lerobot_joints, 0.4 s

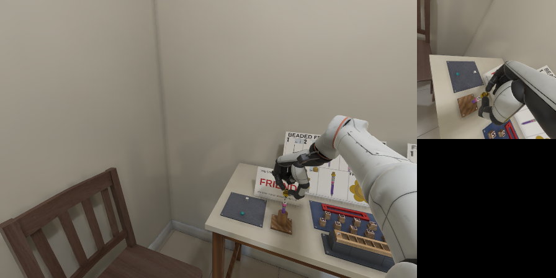R joints 19 1 90 6 74 -71, 607 -75 146, 0 -1 -100, 91 41 0, 6, tips 24 47 154, 25 87 157, 9 62 105, -14 57 94, -30 56 84. Torso joints 230. Base. Camera 34 164 540, 94 8 -32, 8 -100 0
{"j1.pos": 18.6, "j2.pos": 1.1, "j3.pos": 89.5, "j4.pos": 6.1, "j5.pos": 74.2, "j6.pos": -70.9, "grip.pos": 4, "thumb_x.pos": 24.3, "thumb_y.pos": 47.0, "thumb_z.pos": 154.4, "index_x.pos": 25.1, "index_y.pos": 86.7, "index_z.pos": 157.2, "middle_x.pos": 8.7, "middle_y.pos": 61.5, "middle_z.pos": 104.9, "ring_x.pos": -14.2, "ring_y.pos": 57.0, "ring_z.pos": 93.9, "little_x.pos": -30.3, "little_y.pos": 55.6, "little_z.pos": 84.3, "t1.pos": 230.4, "forward.pos": 0.0, "left.pos": 0.0, "turn_left.pos": 0.0}

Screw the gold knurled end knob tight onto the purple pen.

{"j1.pos": 21.8, "j2.pos": 14.5, "j3.pos": 73.5, "j4.pos": 4.1, "j5.pos": 103.7, "j6.pos": -113.9, "grip.pos": 4, "thumb_x.pos": 24.3, "thumb_y.pos": 46.3, "thumb_z.pos": 154.4, "index_x.pos": 25.2, "index_y.pos": 85.2, "index_z.pos": 156.8, "middle_x.pos": 8.3, "middle_y.pos": 62.3, "middle_z.pos": 105.0, "ring_x.pos": -14.4, "ring_y.pos": 57.7, "ring_z.pos": 93.1, "little_x.pos": -29.9, "little_y.pos": 55.6, "little_z.pos": 84.3, "t1.pos": 230.4, "forward.pos": 0.0, "left.pos": 0.0, "turn_left.pos": 0.0}
